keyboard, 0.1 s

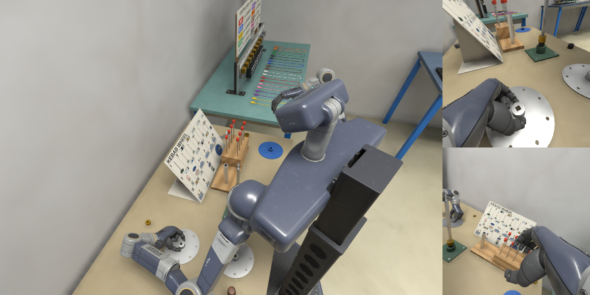R 258 670 888, -31 91 -28, -94 -26 21, 50, tips 15 14 124, 21 80 125, 4 79 126, -12 80 122, -28 82 109. L -213 1012 427, 48 87 -15, -31 1 -95, 16, tips 15 -24 124, 15 -68 126, 6 -43 75, -10 -41 66, -22 -39 59. Base. Camera 1753, -3 71 71, 100 4 0

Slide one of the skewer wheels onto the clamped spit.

R> x1 L> x5 index 0 -2 -1
